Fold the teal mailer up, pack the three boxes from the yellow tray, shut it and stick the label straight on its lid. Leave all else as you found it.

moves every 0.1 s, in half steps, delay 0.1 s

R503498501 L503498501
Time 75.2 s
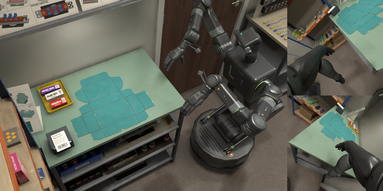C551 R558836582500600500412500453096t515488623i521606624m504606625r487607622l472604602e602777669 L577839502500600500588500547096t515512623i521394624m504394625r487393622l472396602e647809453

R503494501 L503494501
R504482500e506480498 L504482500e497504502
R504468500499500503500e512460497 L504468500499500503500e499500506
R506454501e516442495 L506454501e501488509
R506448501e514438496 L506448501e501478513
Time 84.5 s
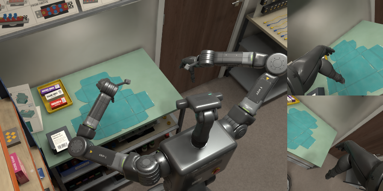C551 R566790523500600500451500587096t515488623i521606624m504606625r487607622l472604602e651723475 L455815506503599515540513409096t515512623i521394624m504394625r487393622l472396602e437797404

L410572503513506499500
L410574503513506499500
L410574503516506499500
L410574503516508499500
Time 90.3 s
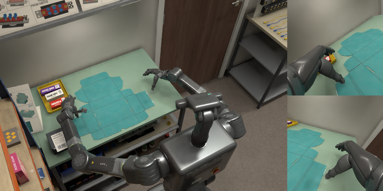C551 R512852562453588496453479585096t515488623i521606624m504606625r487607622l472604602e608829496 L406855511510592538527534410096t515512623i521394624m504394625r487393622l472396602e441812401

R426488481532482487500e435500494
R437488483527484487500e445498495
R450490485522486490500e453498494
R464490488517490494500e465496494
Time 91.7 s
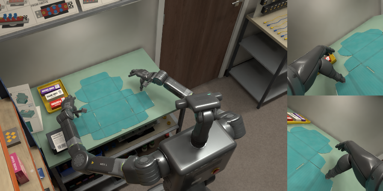C551 R495850558462592512438466570096t515488623i521606624m504606625r487607622l472604602e594829494 L406854510510592538528534410096t531503625i522389622m504390625r487392621l472396602e441812401

Lt543413461i505469477m500465485r496469482l493489492
Lt504416453i504480483m500470483r496475485l489481483
Lt481444466i502490490r497479484l491487487
Lt480474485m501491492r499491492
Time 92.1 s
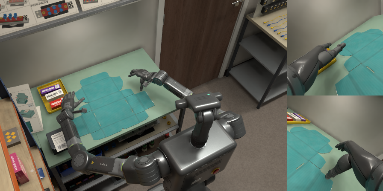C551 R495850558462592512438466570096t515488623i521606624m504606625r487607622l472604602e594829494 L406854511510592538527534410033t569405578i526362603m504353608r483361604l462381591e441812401

Lt490495500i497506505m500502502l498498497
Lt496511509i491532520m499534518r500518513l500504503
Lt490526513i490565524m500585510r503565519l504536514
Lt478539509i494574514m502596474r506597489l513570498
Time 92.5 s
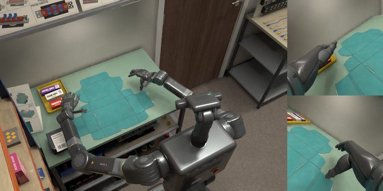C551 R495850558462592512438466570096t515488623i521606624m504606625r487607622l472604602e594829494 L406854511510592538527534410003t555409585i518395624m503387624r483379615l462390598e441812401

Lt467546496i499556501m503569454r507581455l515572469
Lt473534493i501527496r504541451l507544458
Lt484521493l505512468
Lt494506497i501504499m500502493
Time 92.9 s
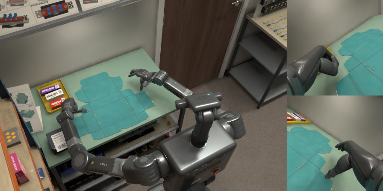C551 R495850558462592512438466570096t515488623i521606624m504606625r487607622l472604602e594829494 L406854510510592538527534410000t524454582i517449625m506456579r490460571l476462565e441812401

Lt498502499m500501495r500500495l502500495
Rt514509502i501506498m500502500 Lt499501499l501500498
Rt545536498i502518491m500514497r499507498l499501499
Rt560566481i504527484m500523494r498516493l497504498 Lt499500499
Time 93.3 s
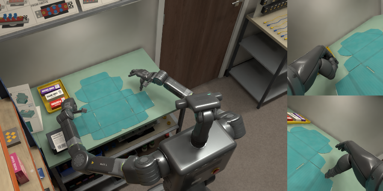C551 R495850558462592512438466570096t531497625i522611622m504610625r487608621l472604602e594829494 L406854510510592538527534410000t522456580i517452625m506457574r490460566l478461560e441812401

Rt543587461i505531477m500535485r496531482l493511492 Lt499500500
Rt504584453i504520483m500530483r496525484l489519483
Rt481557466i502510490r497521484l491513487
Rt482525485m501510491r499509492
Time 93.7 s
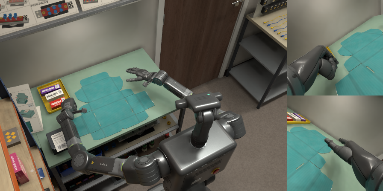C551 R495850558462592512438466571029t565599576i526638603m504648607r483641602l462619590e594829494 L406854511510592538527534410000t521456580i517452625m506457574r490460566l478461560e441812401

Rt490505499i497494505m500499502l498502497
Rt496489509i491468520m499467518r500481513l500496503
Rt490475513i490435524m500415510r503435519l504464514
Rt479462510i494426514m502403475r506403489l513430498
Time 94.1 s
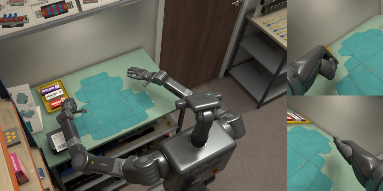C551 R495850558462592512438466570003t556592584i518605624m503613625r483621615l462610598e594829494 L406854511510592538527534410000t521456580i517452625m506457574r490460566l478461560e441812401

Rt467455498i499444501m503430454r507419455l515428469
Rt474466495r504459452l508456458
Rt484480494l505488468
Rt492492496i501497499m500498493r501499493
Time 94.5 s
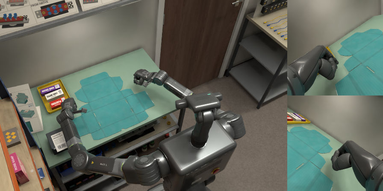C551 R495850558462592512438466570000t526547584i517552626m506544579r490540571l477538565e594829494 L406854511510592538527534410000t521456580i517452625m506457574r490460566l478461560e441812401

R503502501m500500495r500500495l501500495 L503500498
R505528497t498498499i500498499 L505522497494500499500
R507560493t499499499 L506546494488500496500
R508580490i500499500 L507558496487500494500
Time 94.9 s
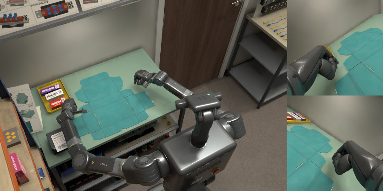C551 R496856558462592512438466570000t522544581i517548624m506544574r490540566l478538560e594831493 L406859510511593535528531409000t521456580i517452625m506457574r490460566l478461560e442813402

R507576493i500498500 L505552497491500497500
R506562494i500499500 L505544497494500499500
R505546497 L503532498
R503524498i500501500 L503518498
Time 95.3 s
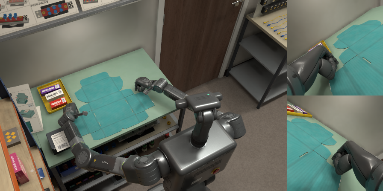C551 R496868557462592512438466570000t521544580i517547624m506544574r490540566l478538560e594834490 L407868509513594531528526408000t521456580i517452625m506457574r490460566l478461560e445816406

Le500496504
hold
hold
Ri500502501
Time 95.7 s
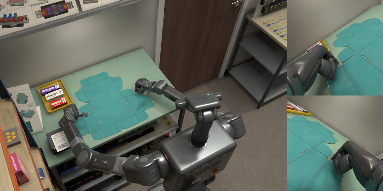C551 R496870557462592512438466570000t521544580i518546624m506544574r490540566l478538560e594834489 L407870509513594531528526408000t521456580i517452625m506457574r490460566l478461560e444815406

hold
hold
R503494498 L503494501
hold
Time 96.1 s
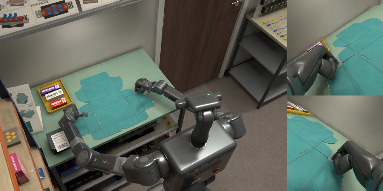C551 R496870557462592512438466570000t521544580i518548625m506544574r490540566l478538560e594834489 L407869509513594531528526408000t521456580i517452625m506457574r490460566l478461560e444815406

hold
R504498500
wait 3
R502500499 L503498498
R502502499 L503500498
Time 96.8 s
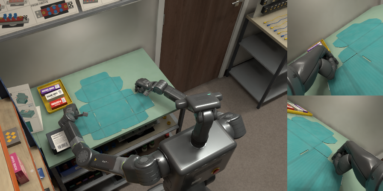C551 R496870557462592512438466570000t521544580i518548625m506544574r490540566l478538560e594835489 L407869509513594531528526408000t521456580i517452625m506457574r490460566l478461560e445815406

R502504499 L503502498
R502504499 L504502500
R502504499 L504502500
L504502500
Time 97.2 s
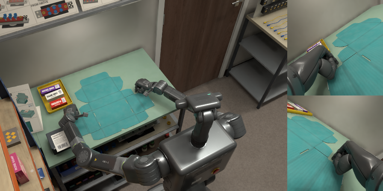C551 R496870557462592512438465570000t521544580i518548625m506544574r490540566l478538560e594835489 L407870509513594531528526408000t521456580i517452625m506457574r490460566l478461560e445816407

Ri499500500
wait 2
R503502498
hold
L503498498
R501500487 L512498492
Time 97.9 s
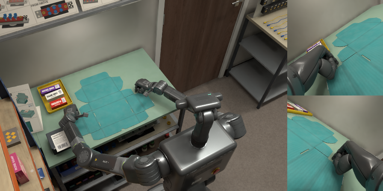C551 R496870557462592512438465570000t521544580i517548625m506544574r490540566l478538560e594835489 L407871509513594531528526408000t521456580i517452625m506457574r490460566l478461560e445816407

R503498475 L525496487
R516498469 L537496483i500501500
R535500473 L545496485
R555500479 L553496487
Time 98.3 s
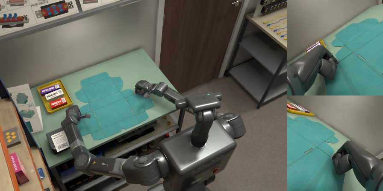C551 R498870552462592512438465570000t521544580i517549625m506544574r490540566l478538560e598838486 L412870507512594531528526408000t521456580i517452625m506457574r490460566l478461560e443816399

R567502478 L562496486
R575502476 L570498483i499501500
R579504471497500499500 L576500482
R583504470i500498499 L581502479
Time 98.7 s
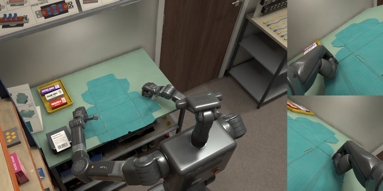C551 R511870548462592512438465571000t521544580i517549625m506544574r490540566l478538560e611842483 L424870504512594531528526408000t521456580i517453624m506457574r490460566l478461560e441816392

R588506470 L584500479
R586506471i500497499 L581498481
R586508471i500499500 L579496483i499499500
R579508471 L574496481
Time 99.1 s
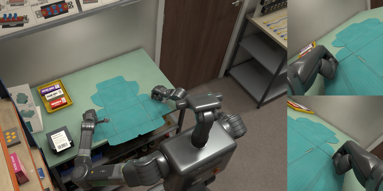C551 R527871542462592512438465571000t521544580i517552626m506544574r490540566l478538560e628843479 L440870500512594531528526408000t521456580i517454624m506457574r490460566l478461560e441820385

R574508474i501495498 L567494483
R563506479499500498500i501493498 L559496484i499498501
R553506483 L550496485
R533506488i501491497 L531498489
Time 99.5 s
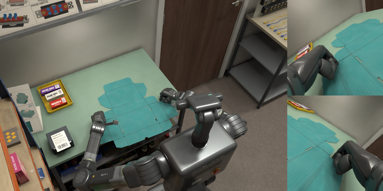C551 R539871538462592512438465571000t521544580i517551626m506544574r490540566l478538560e640841475 L451870496512594531529526408000t521456580i517453624m506457574r490460566l478461560e443823381

R517506494 Li500499500
L503500501
Ri501494498 Li500501500
Ri501494498 Li499498501
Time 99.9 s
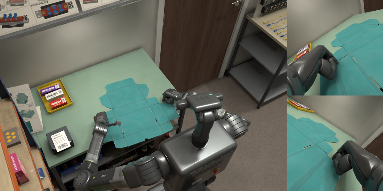C551 R541870537462592512438465571000t521544580i517548625m506544574r490540566l478538560e642841474 L453870496512594531529526408000t521456580i517452624m506457574r490460566l478461560e444824381

Ri501494498 L503500498
L506500491i500501500
L509500487i500501500
L509502485
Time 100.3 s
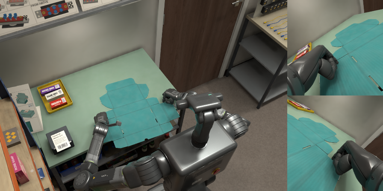C551 R541870537462592512438465571000t521544580i517547624m506544574r490540566l478538560e642841474 L454870495512594531528526408000t521456580i517451625m506457574r490460566l478461560e444824380

L507502486
L506500491
Li500501500
hold
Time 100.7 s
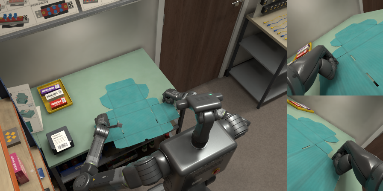C551 R541870537462592512438465571000t521544580i517547624m506544574r490540566l478538560e642841474 L454870493512594531528526408000t521456580i517452625m506457574r490460566l478461560e444824378

hold
R505490504i501496498 L491488501
R509470506 L477476505
R509450506 L450476518
R508440502i499503501 L436492527
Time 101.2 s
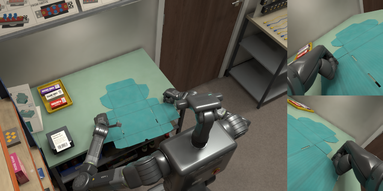C551 R542867538462592511438466571000t521544580i518544623m506544574r490540566l478538560e643839476 L452867494512594531528526408000t521456580i517452624m506457574r490460566l478461560e442822379

R506440498i499505502 L447512522
R506442498 L477524508
R503460498i500502501 L498520489
R503480498 L509508477
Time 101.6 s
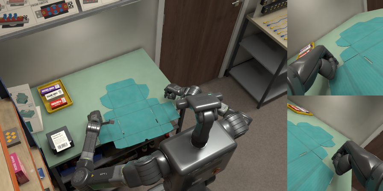C551 R543857538462592511438466571000t521544580i517548625m506544574r490540566l478538560e644836478 L443870497513594530528526408000t521456580i517452624m506457574r490460566l478461560e442821382

L512500474
L513500475
L509500477
L510500479
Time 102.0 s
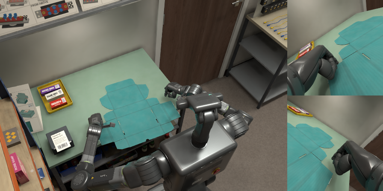C551 R543856537462592511438466571000t521544580i518547624m506544574r490540566l478538560e644836478 L445871493512594531528526408000t521456580i517452625m506457574r490460566l478461560e442821377

L507500486
hold
hold
hold
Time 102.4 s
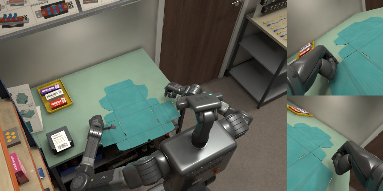C551 R543856538462592511438466571000t521544580i518547624m506544574r490540566l478538560e644836478 L446871490512594531528526408000t521456580i517452625m506457574r490460566l478461560e442821375

hold
hold
R499500498
hold
hold
R500498500 Li500502499
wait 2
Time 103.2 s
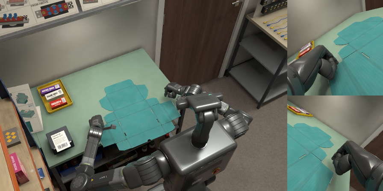C551 R543856538462592511438466571000t521544580i518547624m506544574r490540566l478538560e644836478 L446870490512594531528526408000t521456580i517452624m506457574r490460566l478461560e442821376

L497484499i500501500
L493464500i500499500
L491426497i500501500
L495406492i500501500
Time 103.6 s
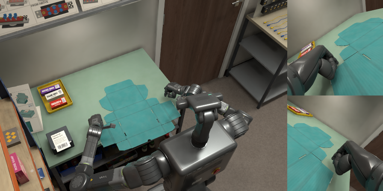C551 R543856538462592511438466571000t521544580i518547624m506544574r490540566l478538560e644836478 L445865490512594530528526408000t521456580i517453624m506457574r490460566l478461560e440818375

L498426489i500499501
L501464494
hold
hold
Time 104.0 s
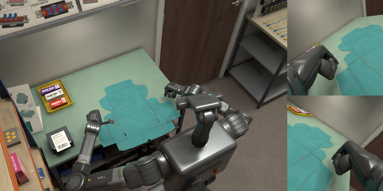C551 R543856537462592511438466571000t521544580i518547624m506544574r490540566l478538560e644836478 L445855489512594531528526408000t521456580i517452624m506457574r490460566l478461560e438814374

hold
Li500501500
hold
L500500500i499500500
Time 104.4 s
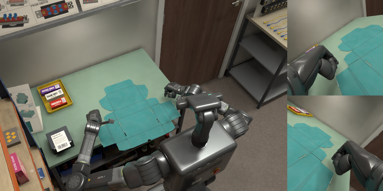C551 R543856538462592511438466571000t521544580i518547624m506544574r490540566l478538560e644836478 L445855489512594531528526408000t521456580i517452624m506457574r490460566l478461560e438814374

hold
Li500499500
hold
hold
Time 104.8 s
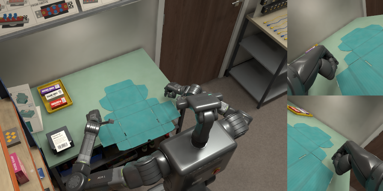C551 R543856538462592511438466571000t521544580i518547624m506544574r490540566l478538560e644836478 L445856489512594531528526408000t521456580i518454624m506457574r490460566l478461560e438814374

Li500498501 B498503499
Li500498501 B493512497
B488520494
L496498491 B487521494
